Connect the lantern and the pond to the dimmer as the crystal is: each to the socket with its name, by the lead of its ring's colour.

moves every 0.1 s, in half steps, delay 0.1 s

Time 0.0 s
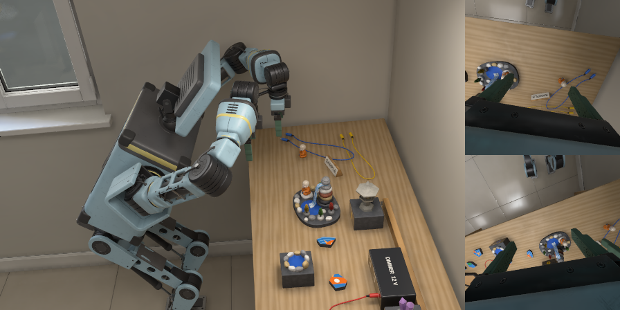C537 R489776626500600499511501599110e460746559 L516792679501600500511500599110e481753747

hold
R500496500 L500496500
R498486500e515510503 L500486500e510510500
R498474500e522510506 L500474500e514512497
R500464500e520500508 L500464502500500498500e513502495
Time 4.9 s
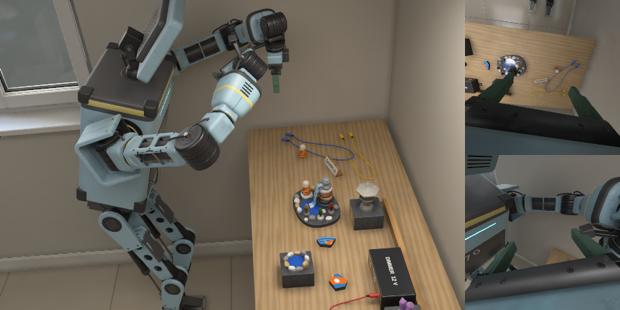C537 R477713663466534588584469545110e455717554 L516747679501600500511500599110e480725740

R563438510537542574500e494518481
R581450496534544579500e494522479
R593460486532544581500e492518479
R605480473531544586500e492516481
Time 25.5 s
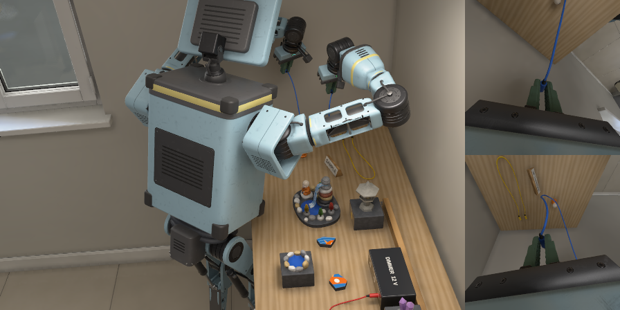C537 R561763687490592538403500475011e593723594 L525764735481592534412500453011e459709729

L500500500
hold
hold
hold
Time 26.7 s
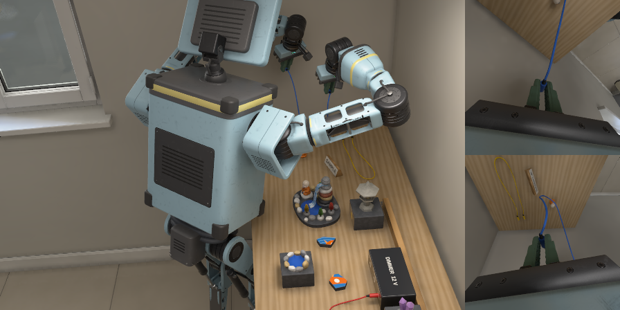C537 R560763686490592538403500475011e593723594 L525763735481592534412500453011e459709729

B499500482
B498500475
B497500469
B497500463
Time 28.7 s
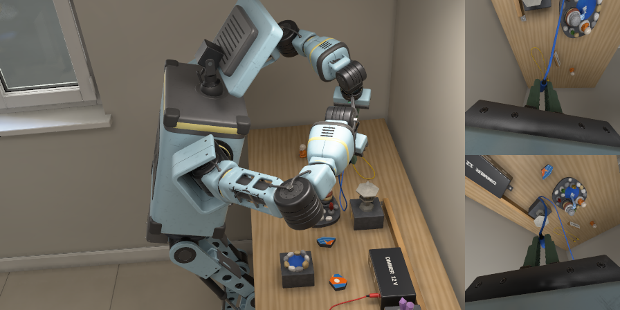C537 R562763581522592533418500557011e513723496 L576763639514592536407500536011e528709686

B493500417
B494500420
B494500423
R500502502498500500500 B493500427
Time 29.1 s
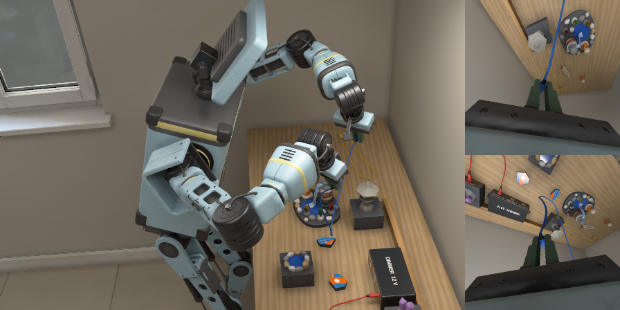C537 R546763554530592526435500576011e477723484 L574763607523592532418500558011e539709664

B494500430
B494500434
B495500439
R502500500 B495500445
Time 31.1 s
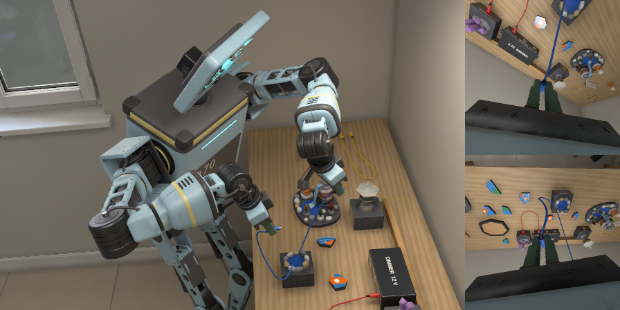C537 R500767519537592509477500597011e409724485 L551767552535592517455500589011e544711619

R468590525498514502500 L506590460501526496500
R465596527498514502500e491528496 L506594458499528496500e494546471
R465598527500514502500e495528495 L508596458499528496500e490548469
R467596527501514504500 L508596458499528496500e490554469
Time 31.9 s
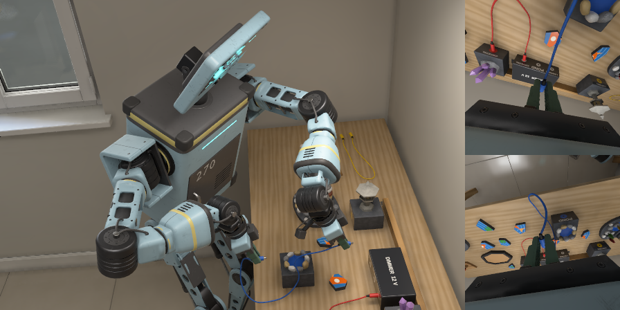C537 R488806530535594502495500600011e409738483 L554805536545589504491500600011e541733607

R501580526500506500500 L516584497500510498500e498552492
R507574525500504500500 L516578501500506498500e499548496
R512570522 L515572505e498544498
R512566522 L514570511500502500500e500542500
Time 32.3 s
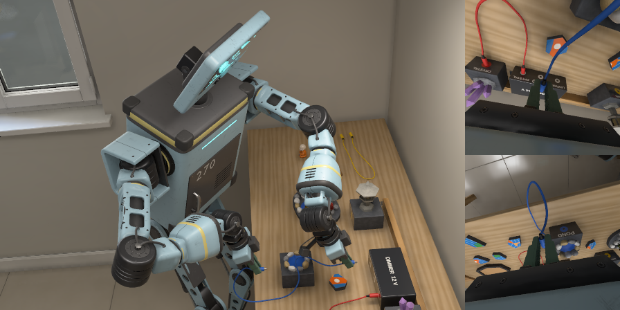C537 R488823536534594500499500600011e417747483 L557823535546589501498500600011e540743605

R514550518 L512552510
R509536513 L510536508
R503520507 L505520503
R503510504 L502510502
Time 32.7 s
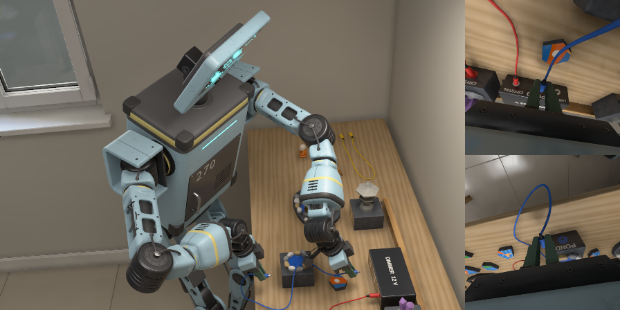C537 R490834539534594500499500600011e424755485 L560835537546589500499500600011e540751605

hold
R500500500
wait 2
L500500500
hold
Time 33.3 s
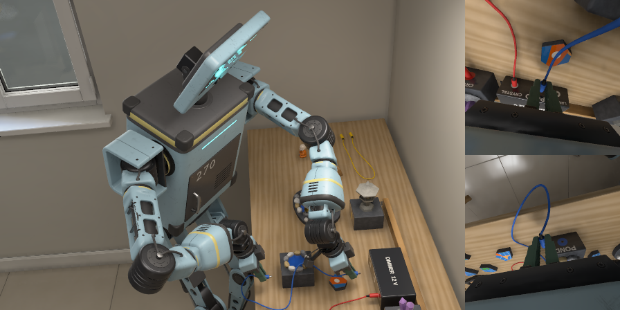C537 R491836540534594500499500600011e425756485 L560836537546589500499500600011e540752606

hold
R504508511 L510510498
R509516523 L520520496
R513524534 L529528494500502500500
R518528539 L535528493
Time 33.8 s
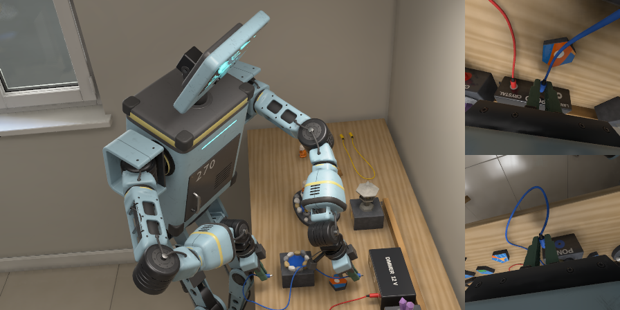C537 R492838543534594500499500600011e427758486 L563839537546589501499500600011e540754605

R520528539 L531522494
R521522533500498500500 L524512495500502500500
R518510519 L518504499
R518504507 L514500499
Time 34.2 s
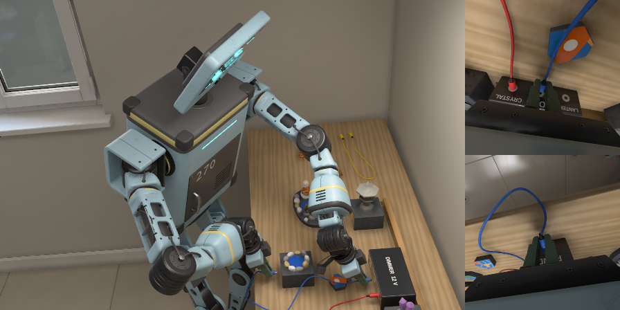C537 R496843551534594501498500600011e436764490 L569843536546589500501500600011e538759605

R516500501 L514498499
R513500502 L512500500
R512500500 L516500499
R516500499 L520500500
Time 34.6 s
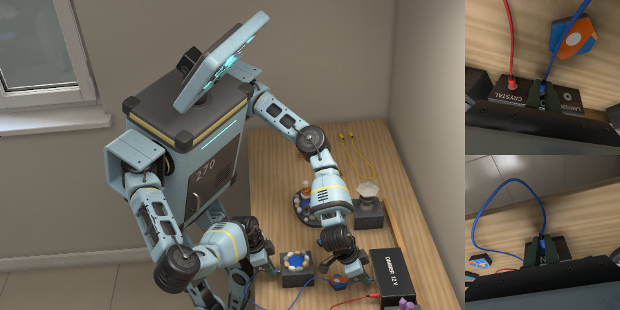C537 R498843551534594501498500600011e439765491 L571842536545589500501499600011e538760605

R520500498 L524500499
R524500499 L526502499
L528502499
R522500500
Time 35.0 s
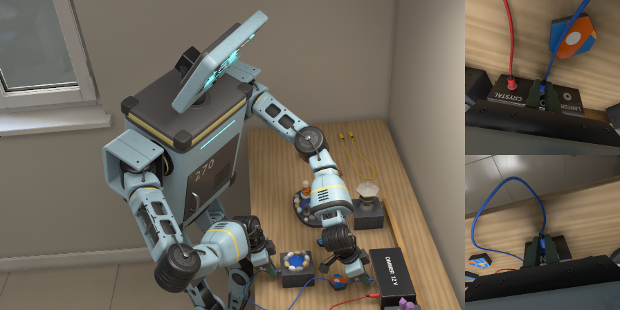C537 R499843551533594500498500600011e440764491 L571842536545590501500499600011e537761605

hold
hold
hold
R518498499500500498500 L520500496
R520498498500500502500e517488505 L524500497
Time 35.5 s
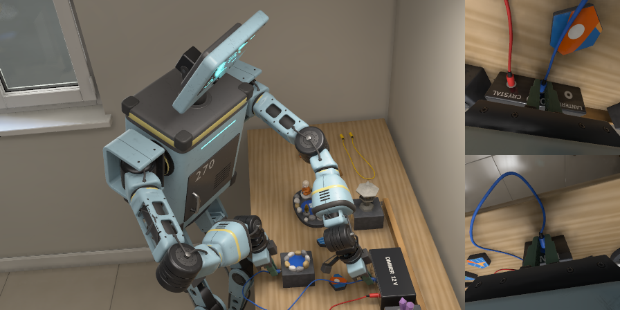C537 R499843551532595500498500600011e441764492 L573842536545589501500499600011e537761605

R522496498501500504500
R524496499500500502500
R522498498500500500500
hold
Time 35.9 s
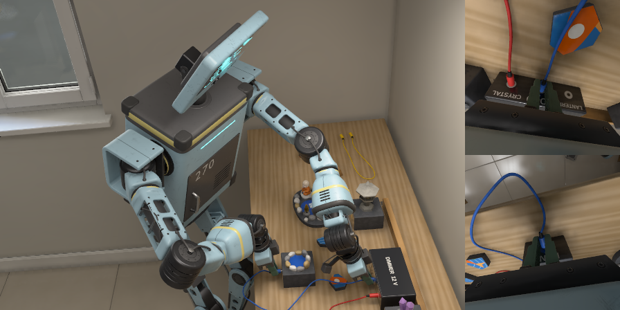C537 R500843551528596500499500600011e444762492 L573842536545589501500499600011e537761605

R516498497
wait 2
L518500497
L512500498
L504500497
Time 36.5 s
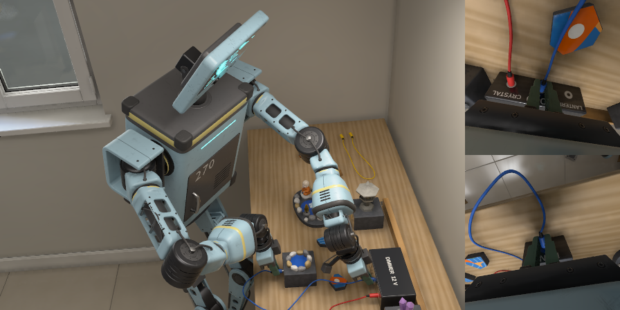C537 R501843551527596500498500600011e444762493 L573842536545589501500499600011e537761605

L499500496
L497500496
hold
hold
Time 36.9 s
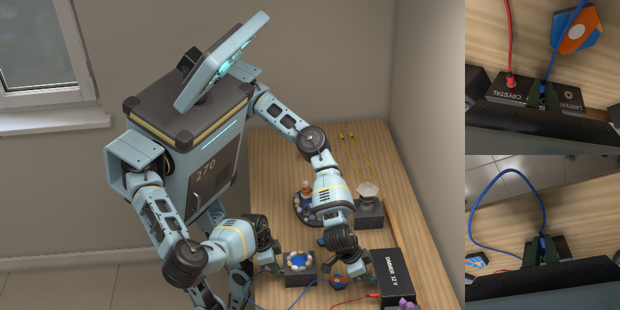C537 R501843551527596501498500600011e444762493 L573842536546589500500499600011e538761605

L500500498
L502500498498500500519
hold
hold
hold
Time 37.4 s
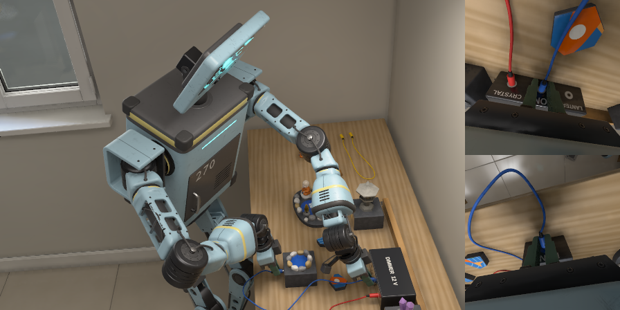C537 R501843551528596501498500600011e444762493 L573842536546589500500500600026e538760605

L500498500500500500496
R504500499 L498484500e504480499
R500500500 L496464501500500500493
R498500500 L490438502500500502500
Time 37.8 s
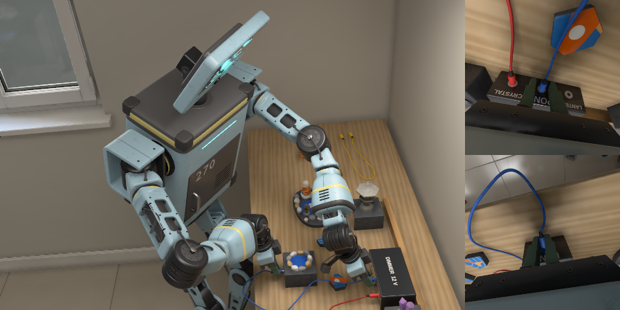C537 R501843551528596501498500600011e444762493 L572841536546589500500500600026e538759605

L479422506501500506495
L466412513500498512500
L453414521500498520500e535430532
L441424532499496529500e536438540
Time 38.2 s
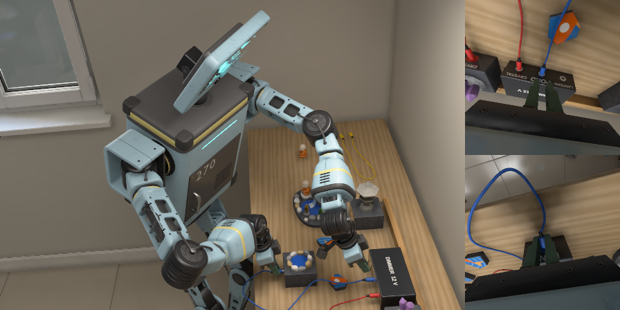C537 R501843551529596500498500600011e444762493 L568826537543590500500500600014e544747609

L432440540501494535500e535456546
L427472543499492539500e533482544
L425504543499492539500
L426536541499494537500
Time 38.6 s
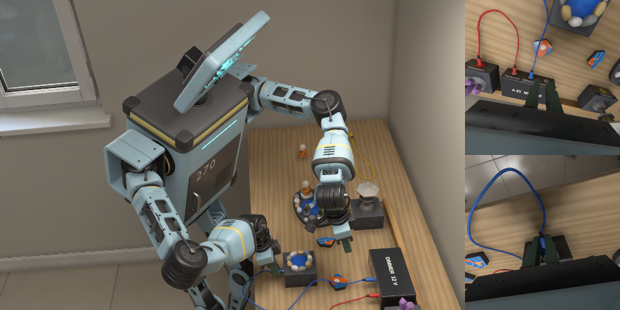C537 R501843551529596500498500600011e444762493 L554814545520598500496501600014e551737618

L435554533498494533500
L454562523500496522500
L474560511500496510500
L482556503499498504500
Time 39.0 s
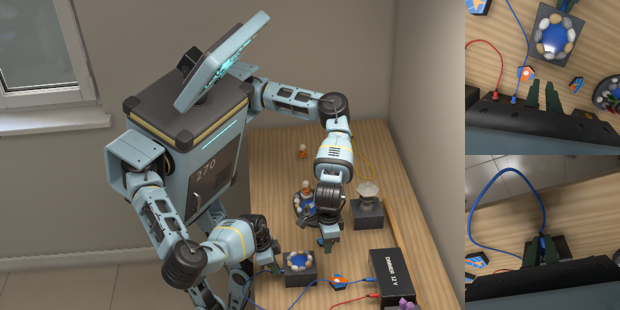C537 R501843551529596500499500600011e444762492 L541824552498600500491500600014e556745624

L488552500e494524491
L488546500
L488540500
L488532500
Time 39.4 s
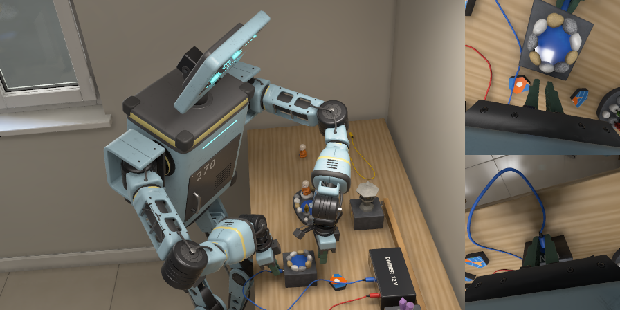C537 R501843551529596500499500600011e444763492 L538835552496600499491500600014e555751623

L488528500
L492516500
hold
hold
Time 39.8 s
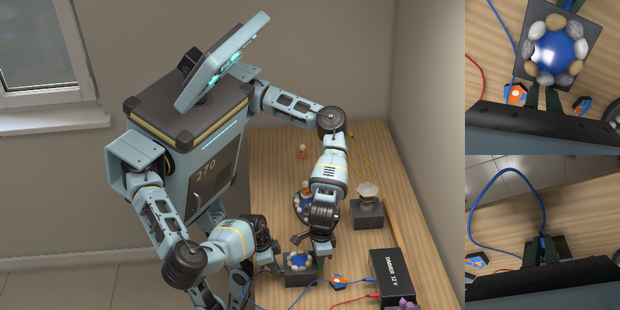C537 R501843551529596500498500600011e444763492 L536841552496600499491500600014e554755622

L496500501
L492500500
L486500501
L484500499
L482500500
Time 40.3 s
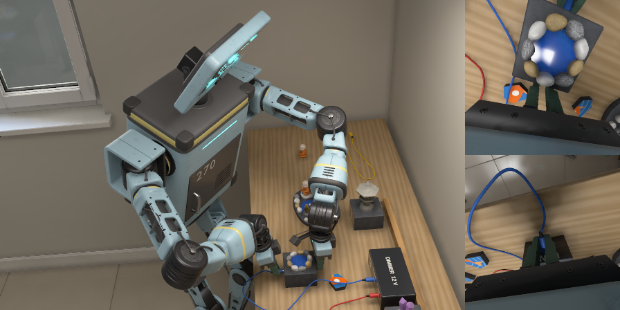C537 R501843551529596500499500600011e444762492 L536841552497600499491501600013e554755622

hold
L484500499501500504500
R500500500
hold
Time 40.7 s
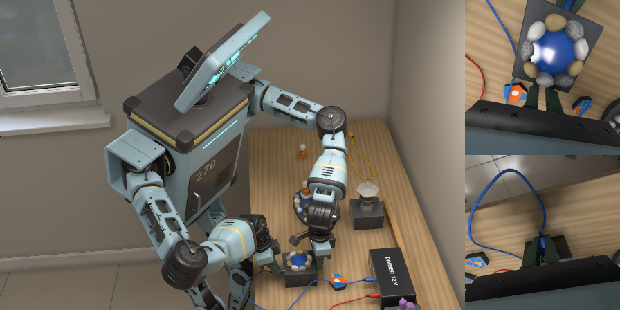C537 R501843551529596500499500600011e444762492 L535841552498600499491500600014e553754621

R506500501
R514500499
R520500500
R526500499
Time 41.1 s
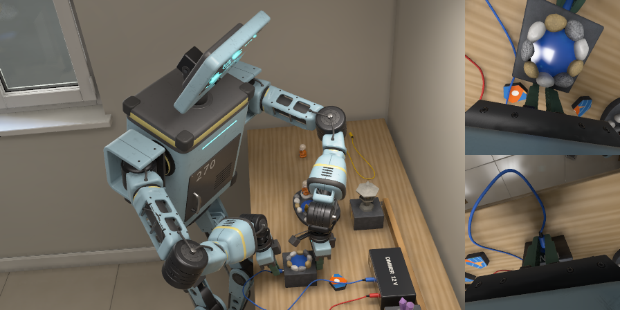C537 R501843551528596500499500600011e444762493 L535841552498600500491500600014e553754621

R526500499
R526498499
R526498499
hold
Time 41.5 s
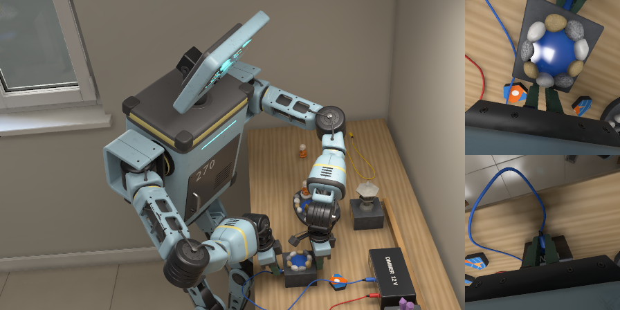C537 R501843551525597500499500600011e445762493 L535841552499600500491500600014e553754621

hold
R518498499500498490500
R510498500500498488500
R506496499501500485500
R504494499501500485500
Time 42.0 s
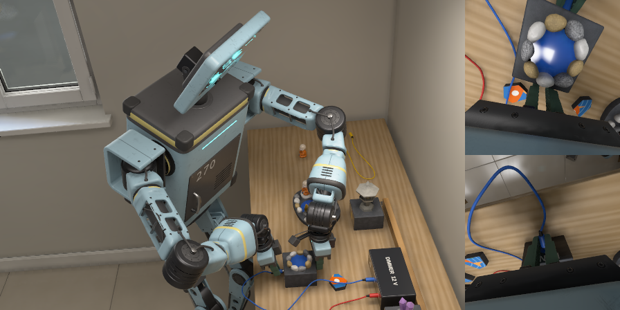C537 R502843551528596500498500600011e444763493 L535841552498600500491500600014e553754621

R504494499500500490500
R504494499499500494500
hold
hold
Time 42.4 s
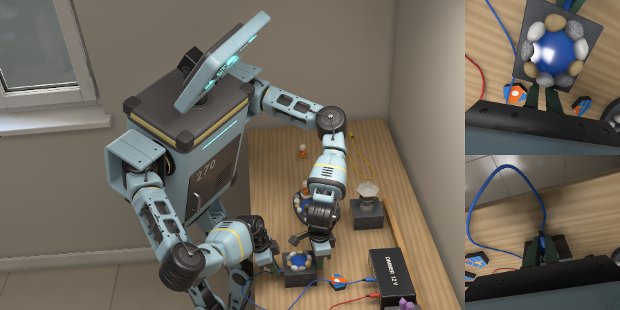C537 R501843551533595500498500600011e442764492 L535841552498600500491500600014e553754621

R504496499500500502500 L485502499500500508500
R502496500500500508500 L485502499499500515500
R502496500500500518500 L485502499498500519500
R502494500500500522500 L485502499498500521500
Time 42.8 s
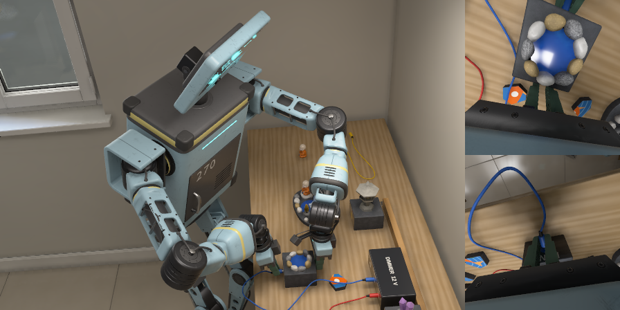C537 R501843551528596500498500600011e443763492 L535841552493600499491500600014e554755622

R504496499500500520500 L485502497498500519500
R506496501498500513500e527484511 L485500497498500513500
R510498500499500506500
R514498499
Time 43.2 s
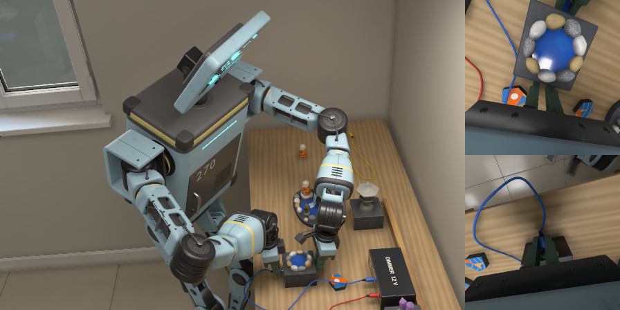C537 R501842551513599500499500600011e449759495 L535841552485599498491500600014e554758624

R515500501
R516500501
hold
hold
R520500500
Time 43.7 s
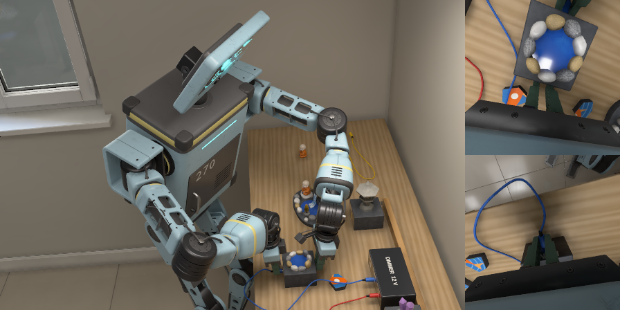C537 R501842551511599500499500600011e450759495 L535841552485599498491500600014e554758624

R525500501
R529500501
R525500501
R525498501
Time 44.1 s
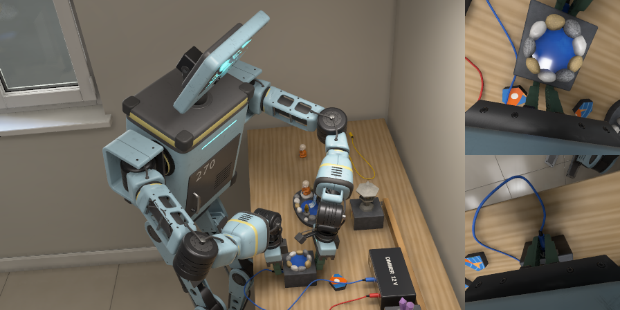C537 R502842551511599500499500600011e451759496 L535841552485599498491500600014e554758624

hold
hold
R527498501
R529498501
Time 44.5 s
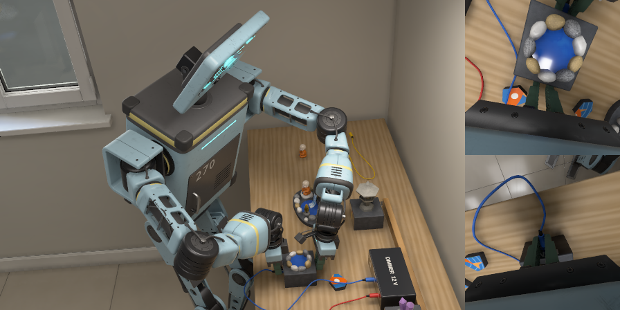C537 R503842551510600500499501600011e452759496 L535841552485599498491500600014e554758624

hold
hold
hold
R518500500 L494502499
R512500500 L502502500
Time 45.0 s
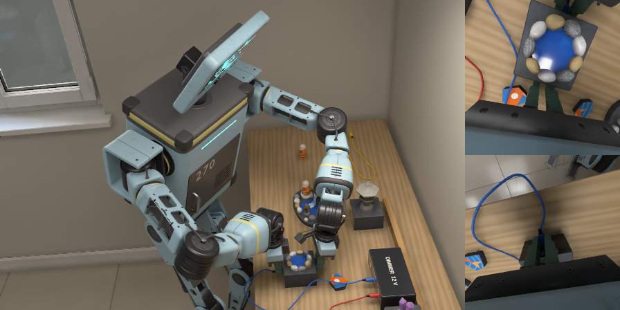C537 R503842551510600500498500600011e452759496 L535841552485599498491500600014e554758624

R504500499 L504502501
R498502500
hold
R498502500
